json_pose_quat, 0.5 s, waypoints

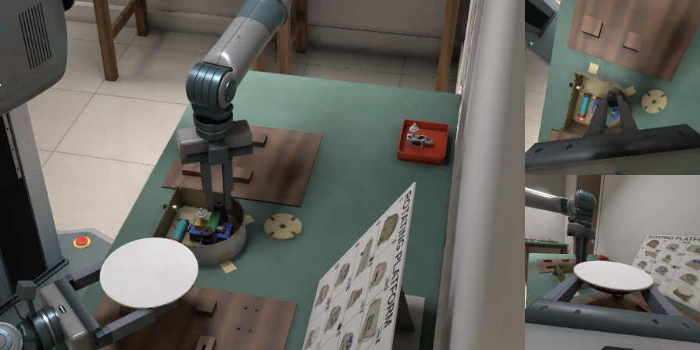R 657 -204 97, 31 95 0, 95 -31 0, 114. L 589 47 55, 0 0 -100, 64 77 0, 23. Base. Camera 1410 -852 1093, -48 61 -63, 79 61 -2
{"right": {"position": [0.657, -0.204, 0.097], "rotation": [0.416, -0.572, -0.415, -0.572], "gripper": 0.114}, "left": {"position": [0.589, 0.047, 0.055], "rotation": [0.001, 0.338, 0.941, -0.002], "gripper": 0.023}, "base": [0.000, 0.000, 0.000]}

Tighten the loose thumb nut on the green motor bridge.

{"right": {"position": [0.657, -0.203, 0.098], "rotation": [0.415, -0.570, -0.415, -0.575], "gripper": 0.112}, "left": {"rotation": [0.003, 0.838, 0.545, 0.001], "gripper": 0.000}}
